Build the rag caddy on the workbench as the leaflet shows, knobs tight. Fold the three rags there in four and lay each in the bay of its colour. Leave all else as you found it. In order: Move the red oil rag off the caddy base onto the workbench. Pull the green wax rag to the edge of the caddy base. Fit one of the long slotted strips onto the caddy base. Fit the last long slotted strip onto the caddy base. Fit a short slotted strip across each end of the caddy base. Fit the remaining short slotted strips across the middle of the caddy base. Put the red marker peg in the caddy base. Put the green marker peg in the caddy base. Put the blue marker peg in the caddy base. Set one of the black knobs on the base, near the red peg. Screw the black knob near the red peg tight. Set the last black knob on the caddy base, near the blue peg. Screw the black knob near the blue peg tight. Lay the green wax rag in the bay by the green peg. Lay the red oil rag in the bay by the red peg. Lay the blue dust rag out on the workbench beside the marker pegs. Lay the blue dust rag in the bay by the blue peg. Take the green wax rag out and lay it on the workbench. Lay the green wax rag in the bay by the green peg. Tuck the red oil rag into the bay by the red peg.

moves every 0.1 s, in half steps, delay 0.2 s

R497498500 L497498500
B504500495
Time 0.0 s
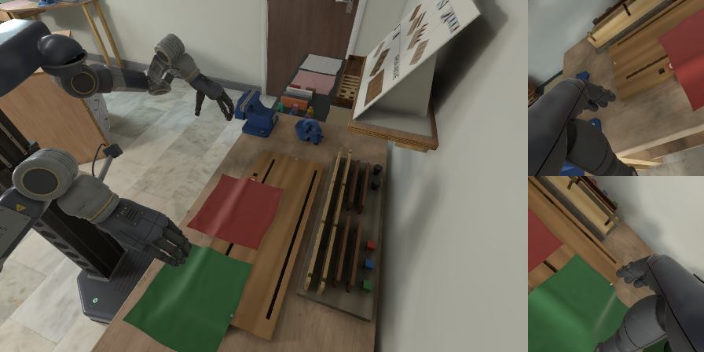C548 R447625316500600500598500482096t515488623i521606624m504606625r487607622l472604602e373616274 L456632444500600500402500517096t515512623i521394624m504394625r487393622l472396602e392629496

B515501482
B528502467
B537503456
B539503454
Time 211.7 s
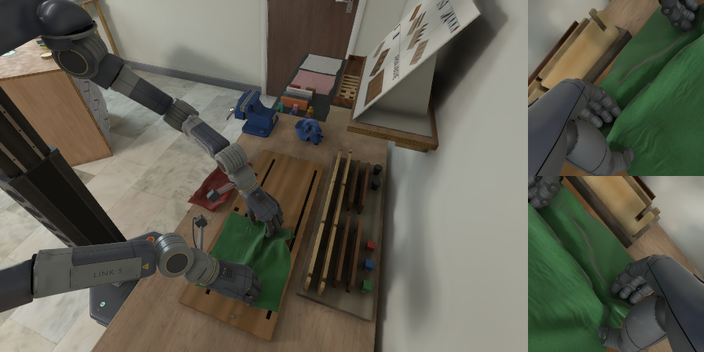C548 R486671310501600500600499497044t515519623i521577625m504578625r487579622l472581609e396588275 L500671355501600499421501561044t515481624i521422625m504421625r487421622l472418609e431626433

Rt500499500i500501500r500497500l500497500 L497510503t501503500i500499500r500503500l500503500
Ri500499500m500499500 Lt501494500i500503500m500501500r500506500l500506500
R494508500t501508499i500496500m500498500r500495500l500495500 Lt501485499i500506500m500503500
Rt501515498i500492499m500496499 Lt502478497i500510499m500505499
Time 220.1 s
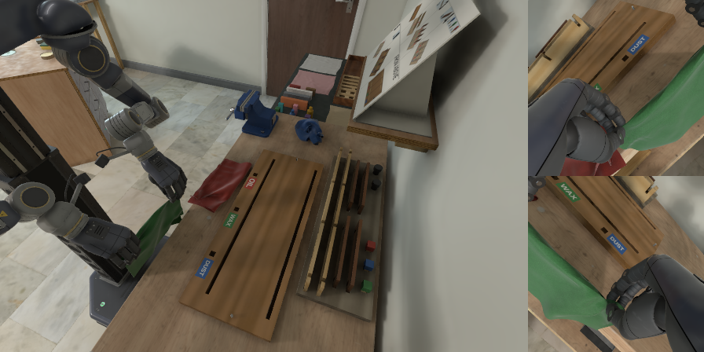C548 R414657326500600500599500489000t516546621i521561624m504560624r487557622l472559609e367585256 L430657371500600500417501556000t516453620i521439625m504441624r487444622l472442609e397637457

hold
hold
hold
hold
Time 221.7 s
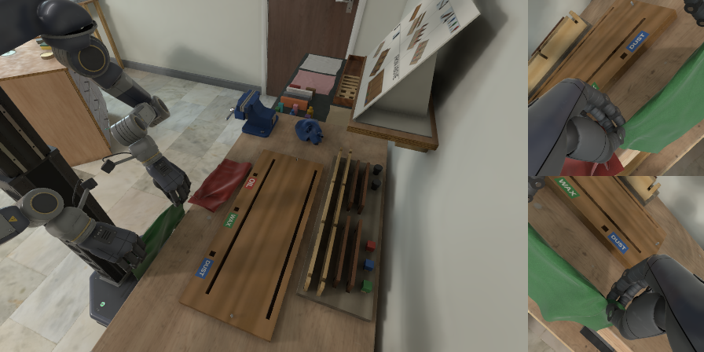C548 R418659325500600500599500488000t516546621i521561624m504560624r487557622l472559609e368585256 L434659369500600500416500555000t516453620i521439625m504441624r487444622l472442609e397639454

R529504488499502499500e514490505 L528506490500498500500
R528506490 L529506491e494512473
R526508491501502499500 L528508493499498499500
R526510491 L526510491
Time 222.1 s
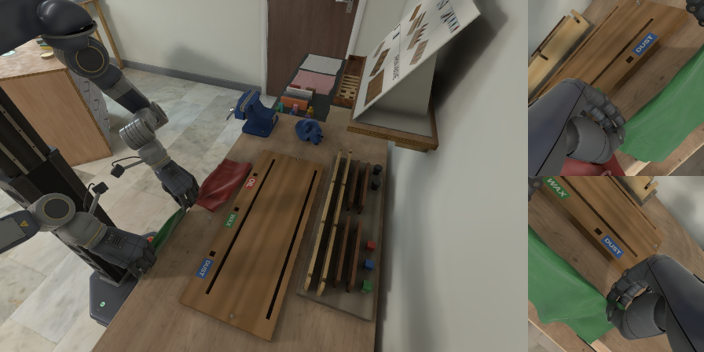C548 R425660322500600500599500487000t516546621i521561624m504560624r487557622l472559609e371583257 L441660367500600500416500554000t516453620i521439625m504441624r487444622l472442609e396641449

R526514491500502500500 L526512491
R525516490 L526514491
R524516492 L525516493
R524516492 L522518493
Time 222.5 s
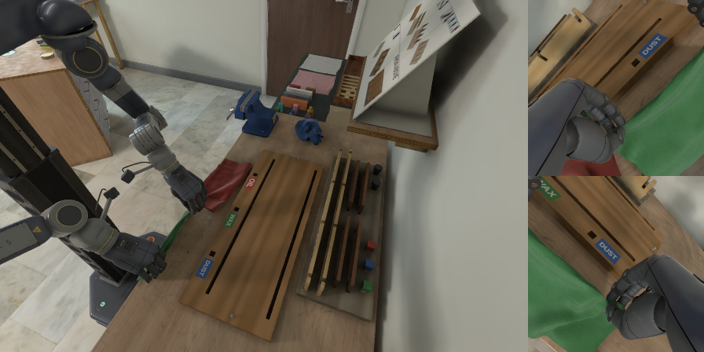C548 R431663320500600500599500486000t516546621i521561624m504560624r487557622l472559609e372585258 L447663364500600500415500553000t516453620i521439625m504441624r487444622l472442609e397642446

R524516492 L524518492
R524518492e513502506 L524518492
R524518492 L522518493
R521518492 L522518493
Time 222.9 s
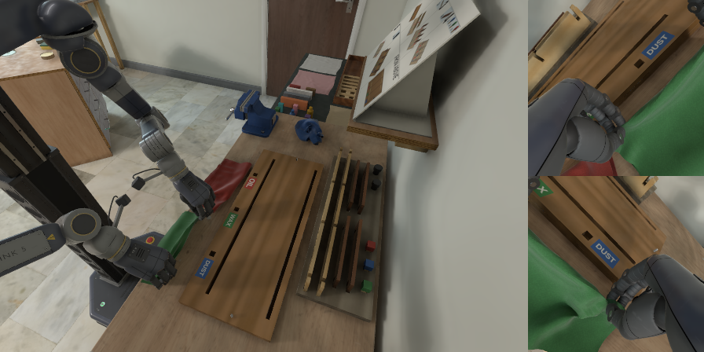C548 R437667318500600500599500486000t516546621i521561624m504560624r487557622l472559609e374586259 L453667362500600500415500553000t516453620i521439625m504441624r487444622l472442609e400641445

R522518493 L522518493
R521518492 L522518493
R517514493 L517514496
R508510497 L510510498
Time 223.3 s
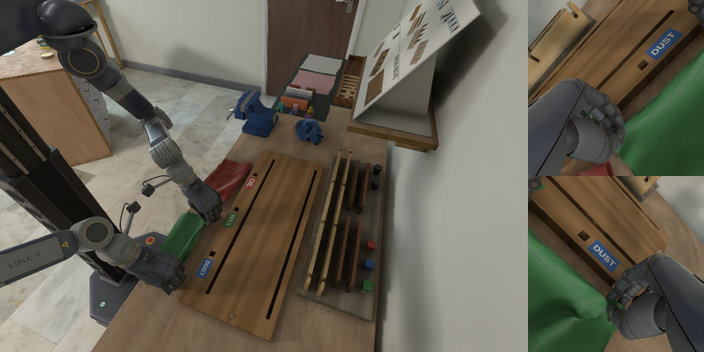C548 R442672316500600500599500486000t516546621i521561624m504560624r487557622l472559609e376588260 L458672360500600500415500553000t516453620i521439625m504441624r487444622l472442609e404641444

R503504500 L504504501501498499500
L500500500
hold
Ri499491498
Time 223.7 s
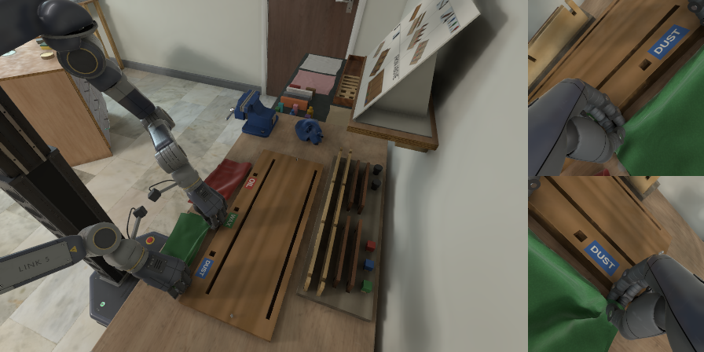C548 R444673315500600500599500486000t516546621i521561624m504560624r487557622l472559609e376589261 L460674360500600500415500553000t516453620i521439625m504441624r487444622l472442609e405640443

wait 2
Rt501510496i500491497m500497499r500499500
Rl500499500
L497498503
R497500500t500508497i500492497 Lt501494498
R496498502t500505498i500494498m500498499 L496498502t500496499i500508498m500501500
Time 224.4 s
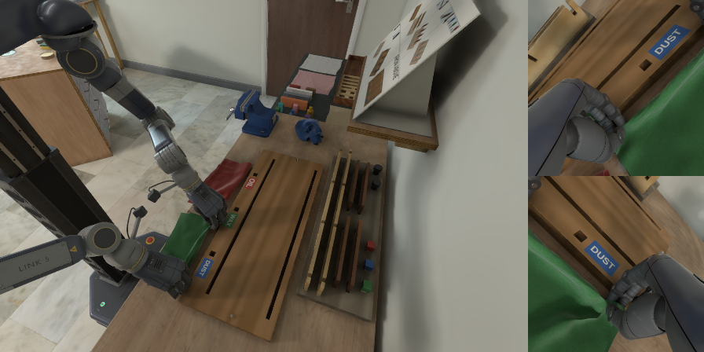C548 R444673316500600500599500486000t516545621i521560625m504559624r487556622l472558609e376589261 L460674360500600500415500553000t516453620i521439625m504442624r487444622l472442609e404640443

R493498502t500504498 L495496503t500497499i500507498
Rt499499500i499497499m500499500r500502500l500502500 L495496503t500502500i500505498m500499500r500498500l500498500
R495496503t499490502i500502500m500503501r500506500l500506500 L495496503t499512503i500499500m500496501r500494500l500494500
R495496503t499486503i500504501m500505501r500508500l500507500 L493496505t499516503i500497500m500495501r500492500l500492500
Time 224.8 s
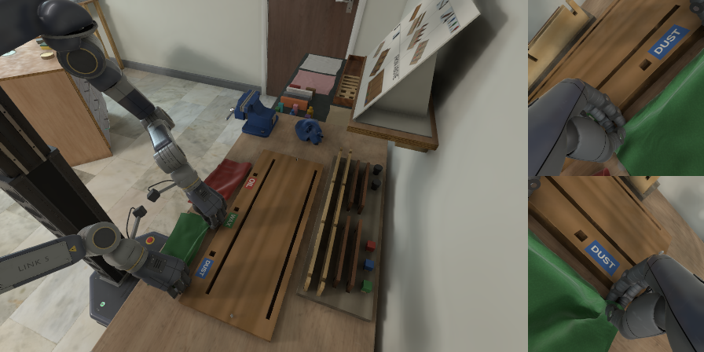C548 R444673316500600500599500486000t516545621i521560625m504559624r487556622l472558609e376589260 L460673360500600500415500552000t516453621i521439625m504441624r487444622l472441609e404641443

R495496503t499486503i500506501m500506501r500508500l501508500 L493498505t499516503i500494501m500495501r500492500l500493500
R493496502t499490501i500505500m500505500r500506500l501506500 L495498503i500495500m500496500r500494500l500495500
R493496502i500504500l500504500 L493496502t500506500i500495500m500496500r500496500l500496500
R493496502t500495500i500504500m500504500r500504500l500504500 L492494503t500504500i500496500m500496500r500496500l500496500
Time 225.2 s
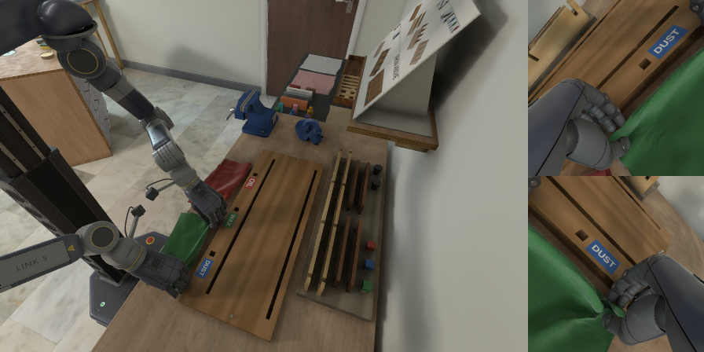C548 R443673316500600500599500486019t515530625i521564626m504565625r487565622l472567609e376589260 L459673361500600500415500552019t515470624i521436625m504435625r487435622l472433609e403641443

R496492502t500496500i500504500m500504500r500504500l500504500e504488498 L495492503t500504500i500496500m500496500r500496500l500496500
R500484500t500496500i500504500m500504500r500504500l500504500 L501486501t500504500i500497500m500497500l500497500
R503478500t500497500i500503500m500503500r500503500l500503500 L506478500t500503500i500497500m500497500r500497500l500497500
R507472498 L507474498t500502500
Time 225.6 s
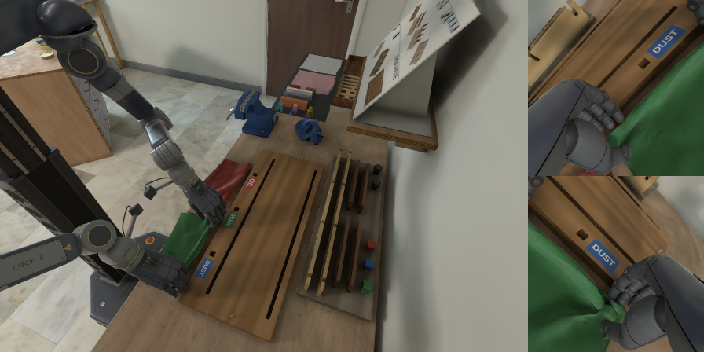C548 R442672316500600500599500485029t515525625i521569625m504569625r487570622l473571609e376588260 L458672361500600500415500553029t515475624i521431625m504431625r487430622l472428609e402641443

R507470498t500498500i500502500m500502500r500502500l500502500 L507470498t500502500i500498500m500498500r500498500l500498500
R500470497 L500470503e523488504
R493472499t500498500i500502500m500502500r500502500l500502500 L496470507t500502500i500498500m500498500r500498500l500498500
R489472498 L492472512
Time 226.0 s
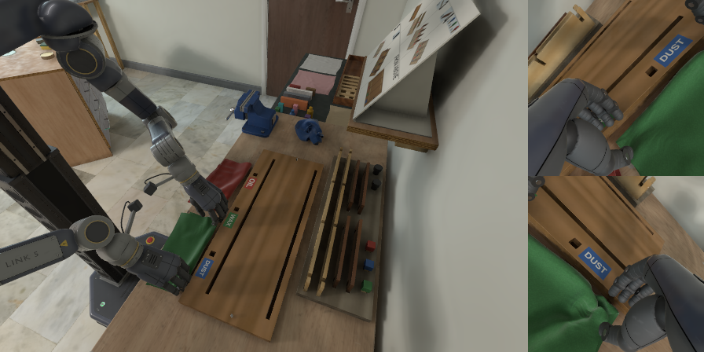C548 R444666315500600500599500486036t515522624i521572625m504573625r487573622l472575609e376582259 L460666360500600500415500553035t515478624i521428625m504428625r487427622l472425609e408639443

R484472499t501498500i500502500m500502500r500502500l500502500e496474496 L489472512t500502500i500498500m500498500r500498500l500498500
R484472499i500501500r500501500 L489472512
R484472499t500498500i500502500r500501500l500502500 L489474512t500502500i500498500m500498500r500498500l500498500
R486472498i500501500r500501500 L489474512
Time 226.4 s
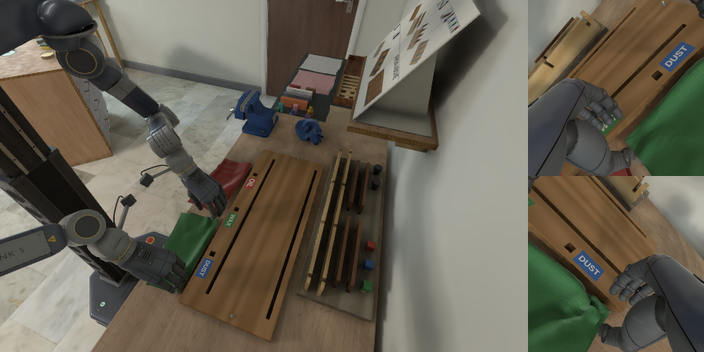C548 R441660315500600500599500486040t515520624i521575626m504575625r487575622l472577609e374577258 L458659362501600500415500553040t515480624i521425625m504425625r487425622l472423609e409638444

R487474499t500498500i500501500m500501500 L491474510t500502500
R489480501 L492480509
R492488500 L495486506
hold
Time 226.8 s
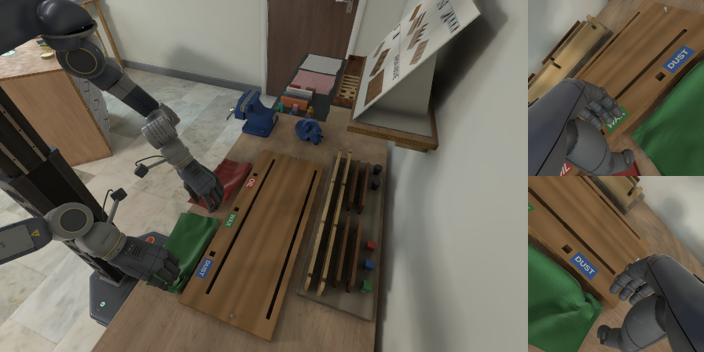C548 R439654314500600500599500486043t515518624i521576626m504576625r487576622l472578610e371573256 L456654365501600500415500552043t514482624i521424625m504424625r487423622l472422609e410638445

hold
R499498501
hold
hold
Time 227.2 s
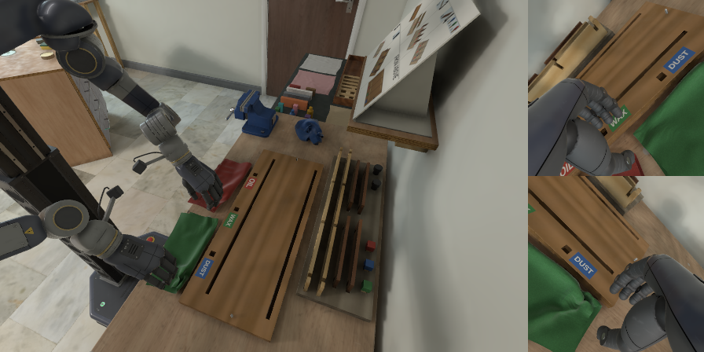C548 R438653314500600500599500486044t515517624i521576626m504576625r487576622l472578610e371573256 L456653365500600500415500553043t514483624i521424625m504424625r487423622l472422609e410637445

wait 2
B501501500
R499498501 B503509500
R499498501 B507521500
L502500507 B512534500
B517545501
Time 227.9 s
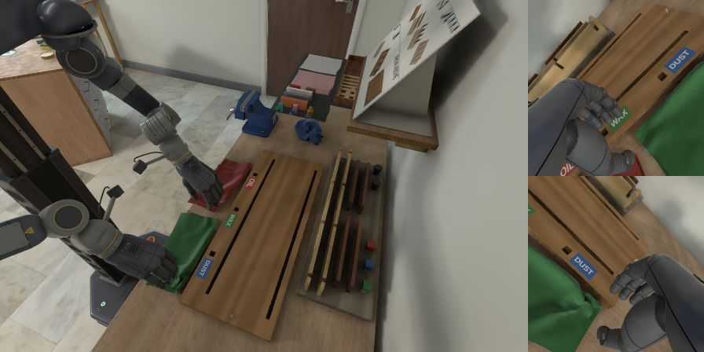C548 R439653315500600501599500486044t515517624i521576626m504576625r487576622l472578610e374573260 L457653366501600501415500553043t514483624i521424625m504424625r487423622l472422609e413637448

B519552501
B520556501
B520556501
B520553501
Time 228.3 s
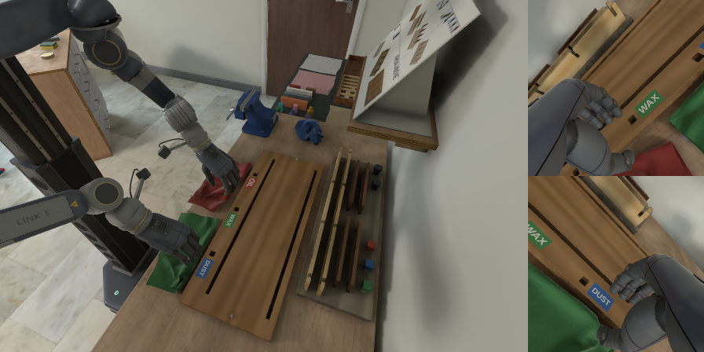C548 R454653334500600500599500486044t515517624i521576626m504576625r487576622l472578610e390573278 L472653384500600500415500552043t514483624i521424625m504424625r487423622l472422609e427637466

B517547500
B514538500
B510527500
B505514501
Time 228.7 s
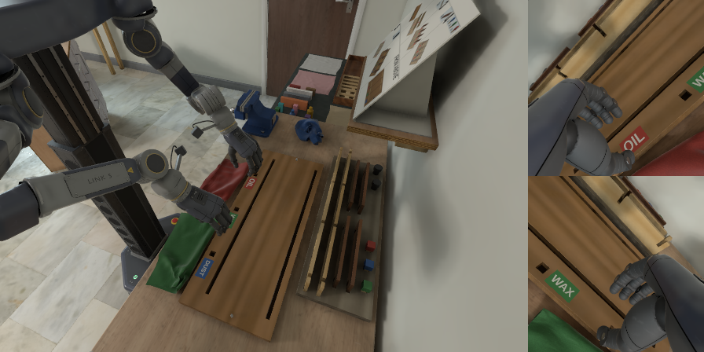C548 R469653352500600500599500486044t515517624i521576626m504576625r487576622l472578610e403573295 L487653403500600500415500552043t514483624i521424625m504424625r487423622l472422609e442637483

hold
hold
hold
hold
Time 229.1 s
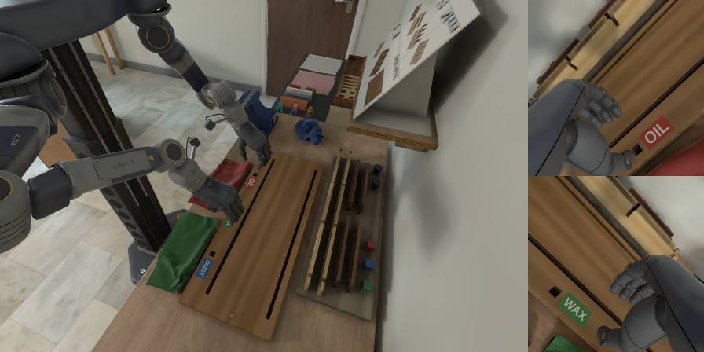C548 R473653356500600500599500486044t515517624i521576626m504576625r487576622l472579610e406573297 L491653407500600500415500552043t514483624i521424625m504424625r487423622l472422609e444637486

hold
hold
hold
hold
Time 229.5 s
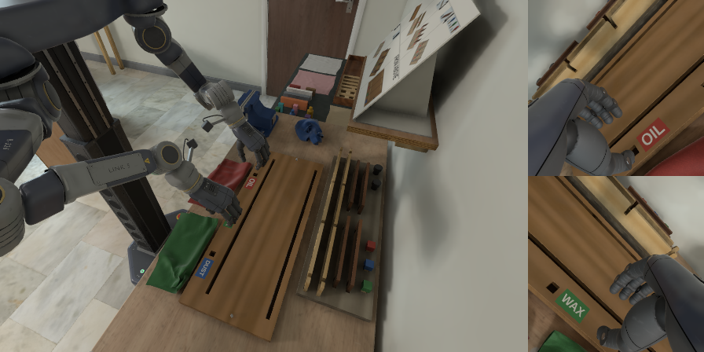C548 R472653356500600500599500486044t515517624i521576626m504576625r487576622l472579610e406573297 L490653406500600500415500552043t514483624i521424625m504424625r487423622l472422609e444637486

hold
hold
Lt500501501i499498501m500501499
Lt500508501i498490502m501513493r500506498l501502500
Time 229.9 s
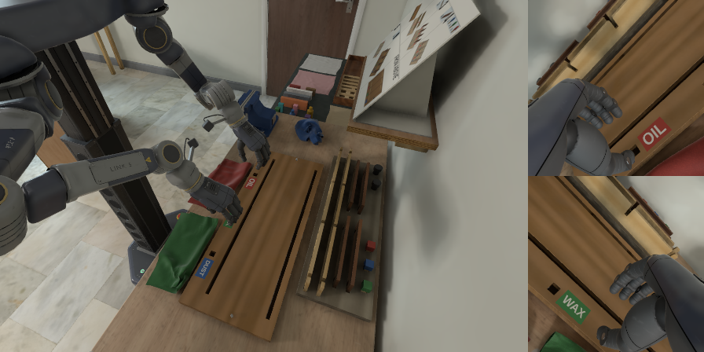C548 R472653356500600500599500486044t515517624i521576626m504576625r487576622l472579610e406573297 L491653407500600500415500552043t514483624i521424625m504424625r487423622l472422609e444637486

Lt500518501i496480501m501526478r501524485l503517496
Lt501524499i496476498m502529460r502533466l506536479
Lt501521497i496483496m502517463r502526454l506534462
Lm501505476r501511466l502518459
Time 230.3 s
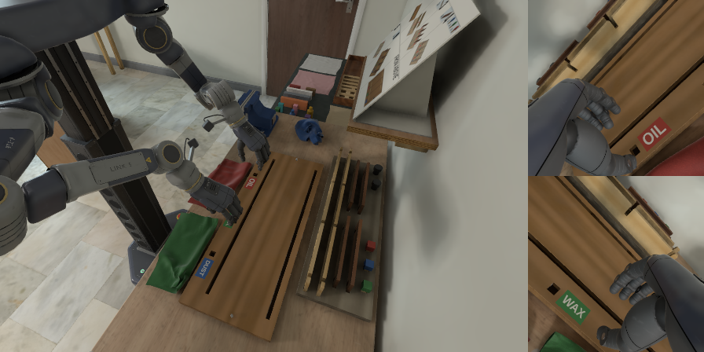C548 R473653356500600500599500486044t515517624i521576626m504576625r487576622l472579610e406573297 L491653407500600500415500552054t514496626i518407627m504446608r488442611l475435607e444637486

Li499497499m500501490r501502484l501503474
Lm500500495l501500492
Lm500500498r500500498l501500498
Ri500501500 Lr500500498l500500498
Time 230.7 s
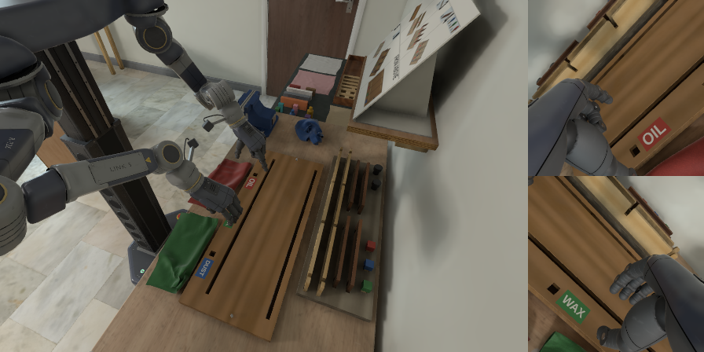C548 R473653356500600500599500486044t515517624i521576626m504576625r487576622l472579610e406573297 L491653407500600500415500552071t515512623i515394624m506457576r490460570l479461562e444637486

Rt500495501i499506501m501494497r500498499 Lr500500498l500499498
Rt500486501i497516501m501481485r501483491l501492499 Lr500500498
Rt500477500i495524499m502471467r502466471l505470487 Lr500500498
Rt500477498i495521497m502478460r502469454l507461465
Rt500485497i497512497m502489471r502485461l504474456
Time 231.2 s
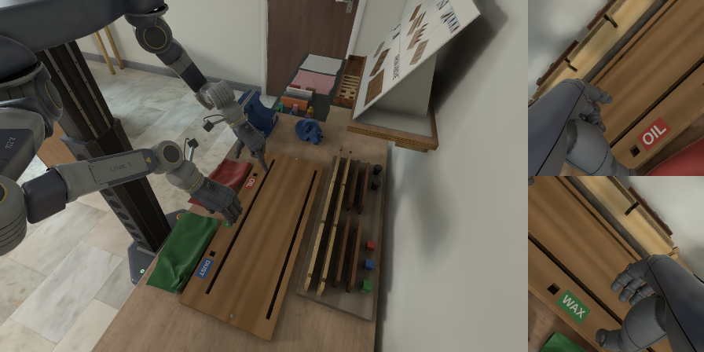C548 R473653356500600500599500486049t515511625i520584627m504567620r488570619l473576609e406573297 L491653407500600500415500552072t515512623i515394624m506457574r490460568l479461560e444637486

Rm501497484r501498477l501492470
Rl500500488
Rm500500496r500501497
Rr500500498l501500498
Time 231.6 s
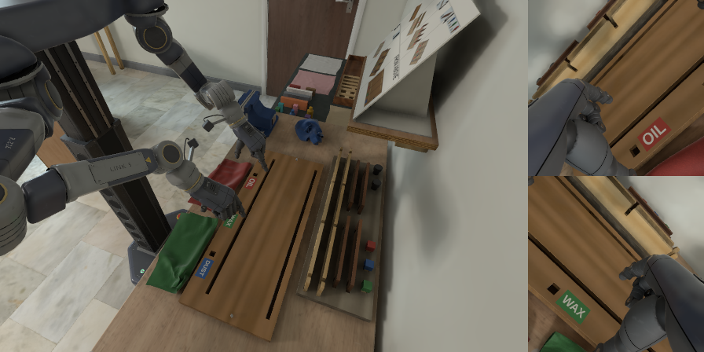C548 R473653356500600500599500486071t515488623i515605624m507544577r490540569l478538564e406573297 L491653407500600500415500552072t515512623i515394624m506457574r490460566l479461560e444637486

R501498501t500501501i500499501l501500498 L503498503t500498501i500501501
R510498498 L513498503
R521496495500502500500t500504501i500496501 L524498503500498500500t500495502i500502501
R531496490500504500500l500501499 L534496504500496500500t500497501i500503501
